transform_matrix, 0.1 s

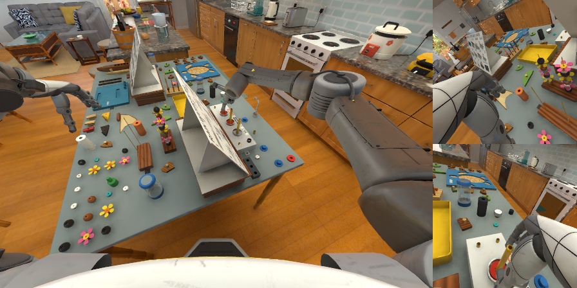R 829 -44 97, 11 29 -95, 94 -34 1, 27, tips 15 20 122, 17 79 124, 7 48 74, -11 44 65. L 514 437 282, 0 0 -100, -100 0 0, 104, tips 9 10 133, 25 -112 135, 7 -113 135, -11 -113 131. Base. Head 0 50. Camera 133 2 594, 64 0 -77, 0 -100 0
right matrix: 0.324 0.939 0.112 0.829 0.894 -0.343 0.289 -0.044 0.310 0.007 -0.951 0.097; gripper: 0.027; thumb: 0.015 0.020 0.122; index: 0.017 0.079 0.124; middle: 0.007 0.048 0.074; ring: -0.011 0.044 0.065
left matrix: 0.000 -1.000 -0.003 0.514 -1.000 0.000 -0.002 0.437 0.002 0.003 -1.000 0.282; gripper: 0.104; thumb: 0.009 0.010 0.133; index: 0.025 -0.112 0.135; middle: 0.007 -0.113 0.135; ring: -0.011 -0.113 0.131
base: 0.000 0.000 0.000
head: -0.001 0.874

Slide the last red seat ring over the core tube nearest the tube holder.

right matrix: 0.371 0.920 0.126 0.817 0.876 -0.392 0.282 -0.055 0.309 0.006 -0.951 0.140; gripper: 0.029; thumb: 0.014 0.019 0.122; index: 0.016 0.082 0.124; middle: 0.007 0.047 0.078; ring: -0.011 0.043 0.070
left matrix: 0.000 -1.000 -0.002 0.514 -1.000 0.000 -0.001 0.437 0.001 0.002 -1.000 0.282
